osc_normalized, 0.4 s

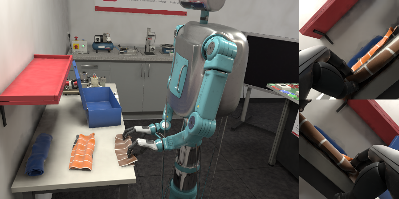R 337 -74 -6, 67 2 -74, 74 2 67, 50, tips 15 15 125, 21 80 126, 4 80 125. L 349 102 22, 67 -3 -74, -74 3 -67, 0, tips 15 -39 124, 21 -53 125, 5 -53 125. Base. Camera 512 1192 768, -20 -91 -37, -98 19 6

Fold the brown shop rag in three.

[-0.072, 0.001, -0.003, 0.000, 0.000, 0.000, -0.03, 0.000, 0.000, 0.000, 0.000, -0.004, -0.006, 0.000, 0.000, 0.000, -0.059, 0.001, -0.014, 0.000, 0.000, 0.000, 1.00, 0.000, 0.000, 0.000, 0.000, 0.000, 0.000, 0.000, 0.000, 0.000, 0.000, 0.000, 0.000]
